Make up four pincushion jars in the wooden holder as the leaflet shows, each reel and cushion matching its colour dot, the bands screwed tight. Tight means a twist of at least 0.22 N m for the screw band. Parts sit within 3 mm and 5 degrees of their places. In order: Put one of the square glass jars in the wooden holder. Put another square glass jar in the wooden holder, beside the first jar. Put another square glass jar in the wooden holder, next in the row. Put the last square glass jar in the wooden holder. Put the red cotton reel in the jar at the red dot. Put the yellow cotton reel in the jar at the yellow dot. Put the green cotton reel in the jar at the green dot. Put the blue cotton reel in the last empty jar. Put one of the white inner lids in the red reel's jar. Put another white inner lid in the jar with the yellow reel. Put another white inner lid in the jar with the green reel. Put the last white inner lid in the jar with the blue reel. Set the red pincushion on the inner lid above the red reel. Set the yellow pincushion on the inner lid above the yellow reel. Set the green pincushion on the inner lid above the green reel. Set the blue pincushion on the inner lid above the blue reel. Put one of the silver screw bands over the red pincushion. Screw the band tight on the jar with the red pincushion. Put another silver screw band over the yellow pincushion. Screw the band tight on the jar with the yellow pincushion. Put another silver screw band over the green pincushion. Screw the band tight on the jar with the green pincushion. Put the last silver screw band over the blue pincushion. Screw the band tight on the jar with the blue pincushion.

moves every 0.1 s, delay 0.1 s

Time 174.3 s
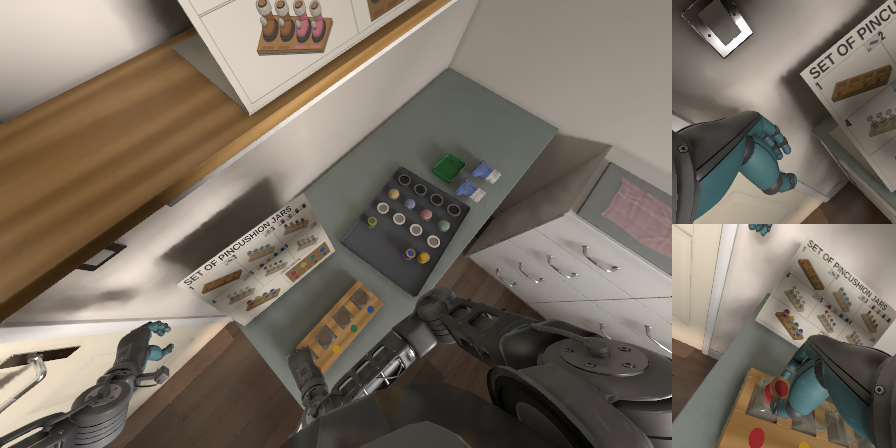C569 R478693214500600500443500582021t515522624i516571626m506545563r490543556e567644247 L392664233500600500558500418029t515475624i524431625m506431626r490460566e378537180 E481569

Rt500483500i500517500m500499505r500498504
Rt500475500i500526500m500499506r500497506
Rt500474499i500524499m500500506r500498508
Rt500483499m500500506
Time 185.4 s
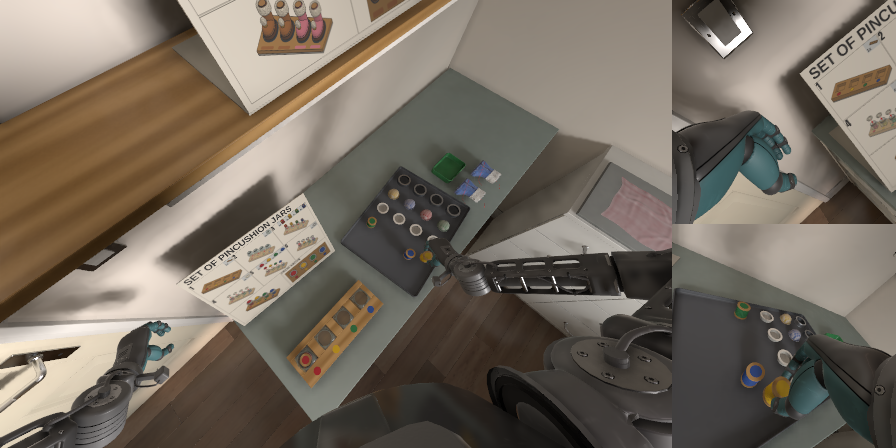C568 R584693294500600500488500599018t515525624i515570625m507545563r490543556e645578258 L392664233500600500558500418029t515475624i524431625m506431626r490460566e378537180 E481569

R464471475500493500500
R458484470500493500500
R456494468500493500500e489526514
R454499467500493500500
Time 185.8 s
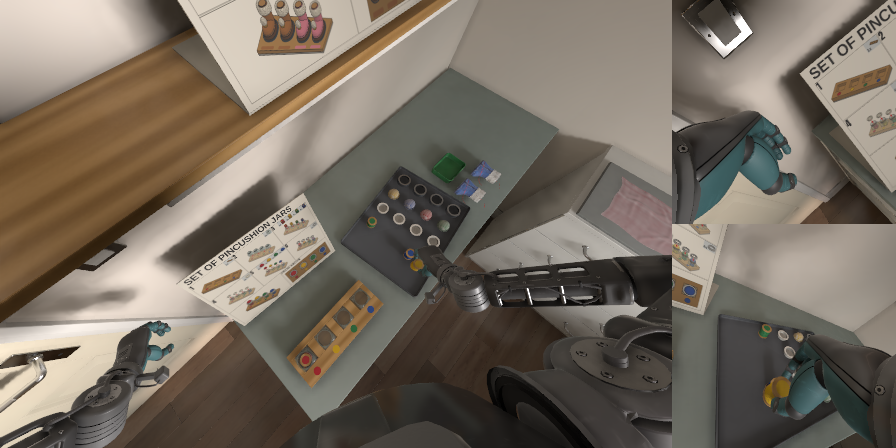C568 R568683282500600500478500597018t515525624i515570625m507545563r490543556e646575257 L392664233500600500558500418029t515475624i524431625m506431626r490460566e378537180 E481569

R454500468500493500500
R455501466499494500500
R455501467500494500500
R455500468500493500500
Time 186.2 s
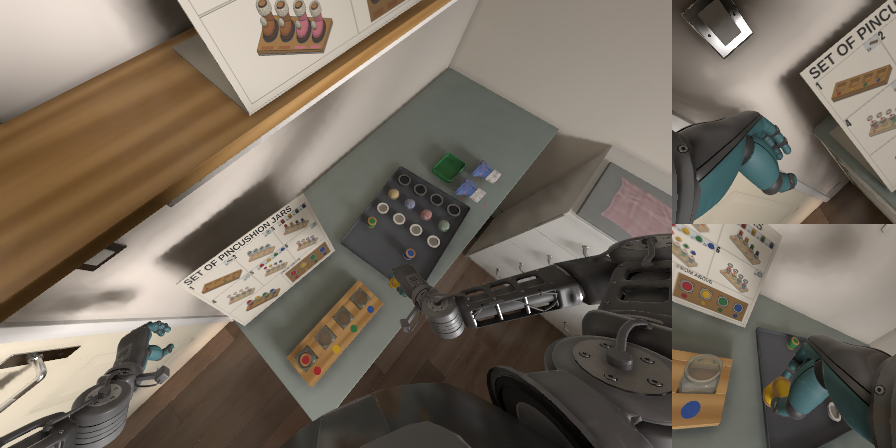C569 R548682268500600500468500595018t515525624i515570625m507545563r490543556e638592264 L392664233500600500558500418029t515475624i524431625m506431626r490460566e378537180 E481569

R455501467500493500500e465545510
R455501467500493500500e460544508
R454500467500493500500e457543504
R455500467499493500500e455540499
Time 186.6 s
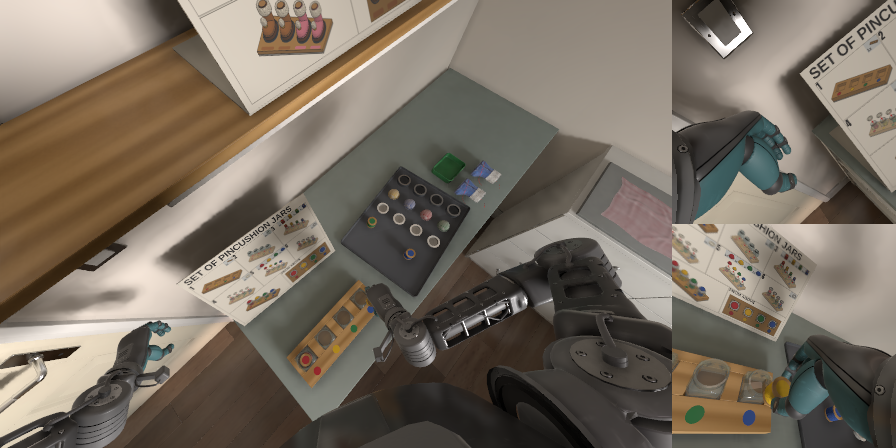C568 R529682254500600500458500591018t515525624i515570625m507545563r490543556e623612269 L392664233500600500558500418029t515475624i524431625m506431626r490460566e378537180 E481569

R455501468499493500500e454537495
R455501468500493500500e452534492
R456501467500493500500t500515497e451530489
R458502469500494500500e454525487
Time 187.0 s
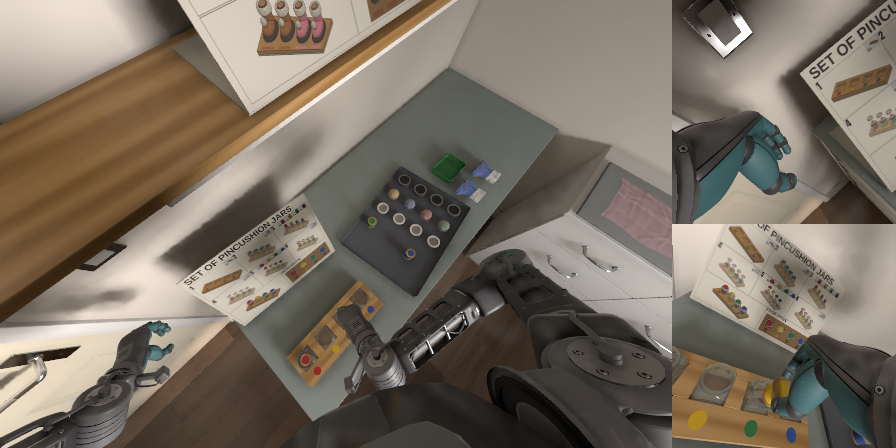C568 R509683240500600500449500586018t515525624i515570625m507545563r490543556e603628267 L392664233500600500558500418029t515475624i524431625m506431626r490460566e378537180 E481569

R463504473500494500500e460519487
R472506480500496501500e471512490
R483507487499497501500
R492504494
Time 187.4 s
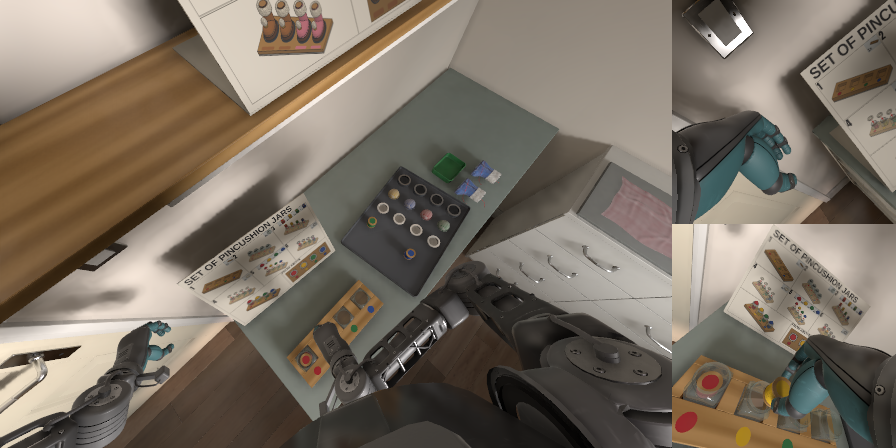C569 R494685229500600500443500582018t514524625i515570625m507545563r490543556e585637262 L392664233500600500558500418029t515475624i524431625m506431626r490460566e378537180 E481569

R498501499
R500500501500500500500
hold
R500500500
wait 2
R500506500
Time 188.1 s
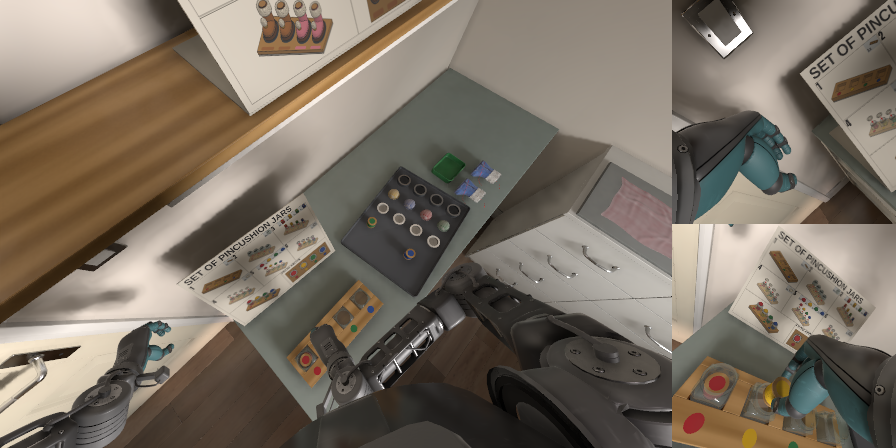C568 R493686229500600500442500582018t514524625i515570625m507545563r490543556e584638261 L392664233500600500558500418029t515475624i524431625m506431626r490460566e377537180 E481569

R500512500
R500514500
R500513500
R500511500
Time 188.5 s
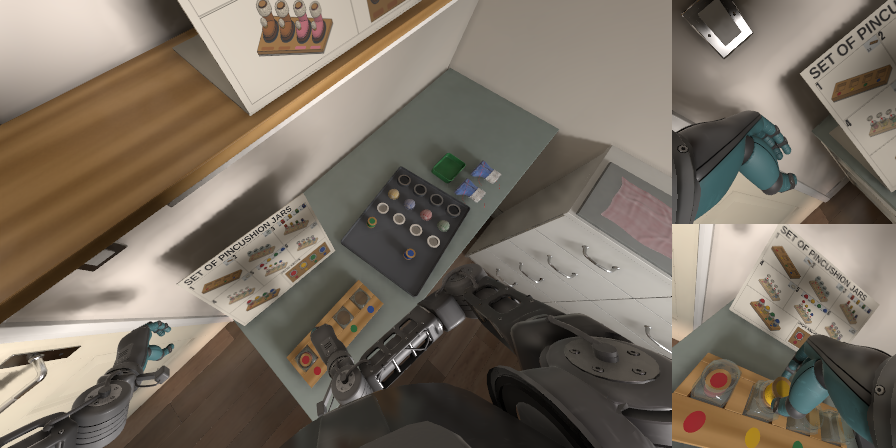C569 R493690229500600500442500582018t514524625i515570625m507545563r490543556e584638260 L392664233500600500558500418029t515475624i524431625m506431626r490460566e377537180 E481569

R500508500
hold
hold
hold
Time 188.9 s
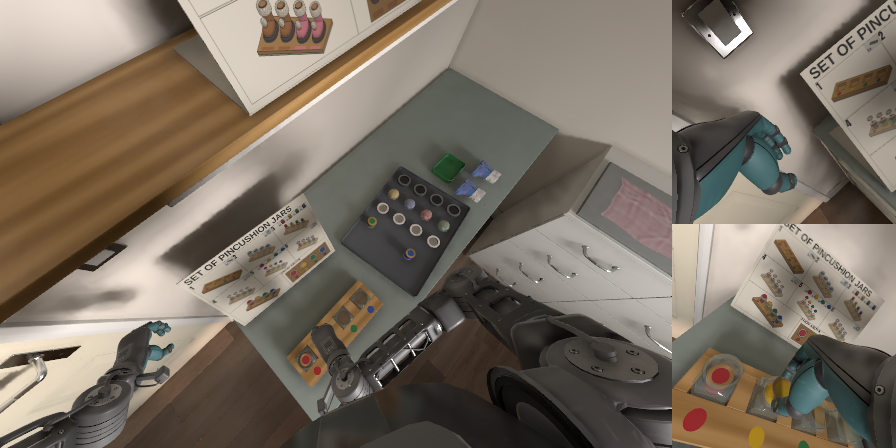C569 R493693229500600500442500582018t514524625i515570625m507545563r490543556e584638260 L392664233500600500558500418029t515475624i524431625m506431626r490460566e377537180 E481569

Rt500508499i501493499
Rt500501500i500499500
Rt500498500i500502500
Rt500496500i500504500
Rt500489500i500510500m500499503r500499502
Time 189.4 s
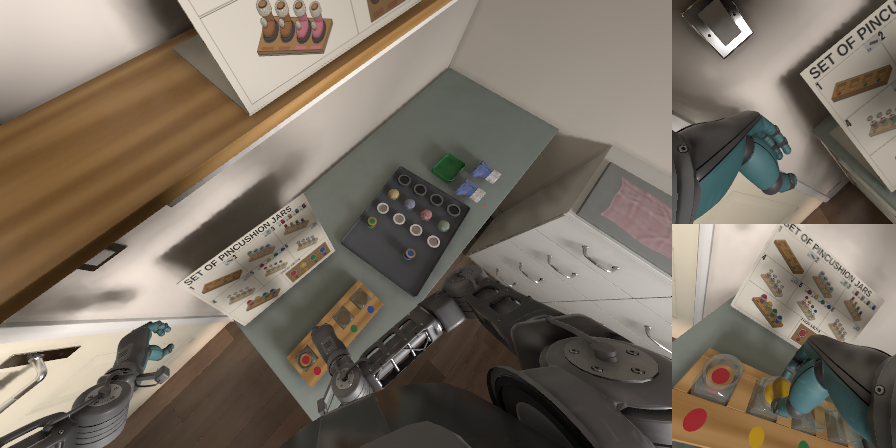C569 R493693229500600500442500582020t514523625i514571625m507545563r490543556e584638260 L392664233500600500558500418029t515475624i524431625m506431626r490460566e377537180 E481569

Rt501478499i501522500m500499507r500499505
Rt501471499i501529499m500498507r500499505
Rt501477498i501522498m500500506r500499505
Rt500487498m500500505r500499505
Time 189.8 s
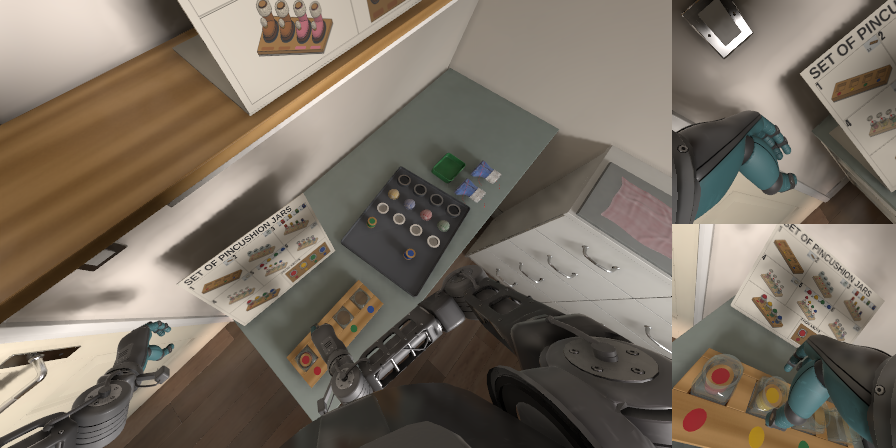C569 R493693229500600500442500582053t515501625i515595626m507543569r490542560e584638260 L392664233500600500558500418029t515475624i524431625m506431626r490460566e377537180 E481569

Ri500502499r500499504
Rr500499503
hold
hold
